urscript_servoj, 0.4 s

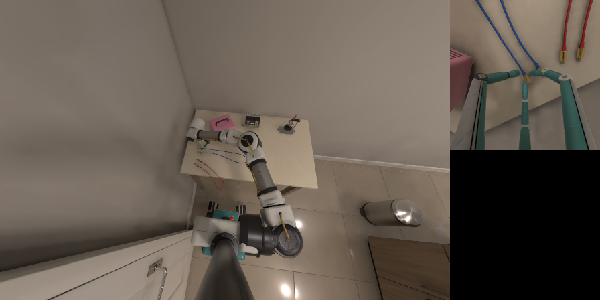R joints 93 -15 -115 66 103 -66 -39, 559 242 35, 0 4 -100, -46 89 3, 28, tips 0 -20 200, 17 10 200, -18 10 200. Torso joints 372. Camera 62 6 1076, 43 5 -90, 11 -99 0
servoj([1.6261, -0.2632, -2.0070, 1.1545, 1.7899, -1.1436, -0.6862])
rq_move(215)
set_thumb([0.000, -0.020, 0.200])
set_index([0.017, 0.010, 0.200])
set_middle([-0.018, 0.010, 0.200])
set_torso([0.372])

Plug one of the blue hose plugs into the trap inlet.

servoj([1.6078, -0.2698, -2.0090, 1.1212, 1.7860, -1.1451, -0.7083])
rq_move(214)
set_index([0.018, 0.010, 0.200])
set_middle([-0.018, 0.011, 0.200])
